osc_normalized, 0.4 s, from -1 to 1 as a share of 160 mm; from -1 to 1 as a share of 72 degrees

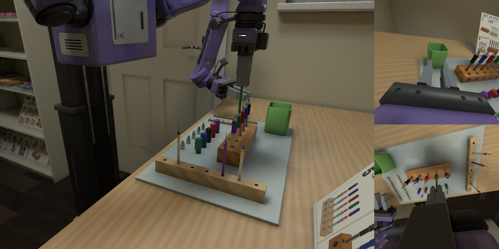R 527 -104 216, 0 0 -100, -4 -100 0, 5. L 494 165 109, 93 -29 -21, -30 -95 0, 23. Base. Camera 630 -701 333, -36 86 -37, 92 39 2

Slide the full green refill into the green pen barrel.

[0.003, 0.002, -0.316, 0.000, 0.000, 0.000, 1.00, 0.000, 0.000, 0.000, 0.000, 0.000, 0.000, 0.51, 0.000, 0.000, 0.000]
